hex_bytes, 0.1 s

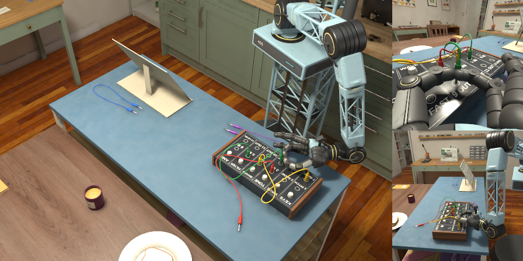R 338 1227 1091, -100 7 -5, -5 1 100, 0, tips 0 -15 158, 30 95 176, 0 3 156, -30 95 176. Base. Camera 1325, 0 70 71, 100 0 0

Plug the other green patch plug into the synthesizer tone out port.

800804803800800800FFF800800800800800800800800800800800800800800800
